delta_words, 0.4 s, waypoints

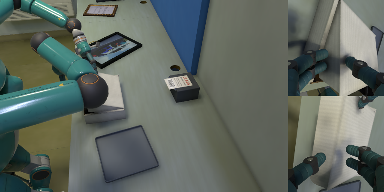R -271 625 759, 30 91 27, 83 -39 40, 32, tips 0 -25 145, 12 24 147, -12 24 146. L -241 690 902, 39 73 -56, 38 -69 -62, 28, tips 0 24 146, 12 -20 146, -12 -23 147. Base. Camera 787, -1 69 73, 100 1 0

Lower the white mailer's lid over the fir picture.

R left 10 down 5 away 16 tipnear 7 cw 17 tipleft 3 open 1t500500500i500500500m500500500 L right 0 tipaway 0 close 1t500500500i500500500m500501500 B500500500
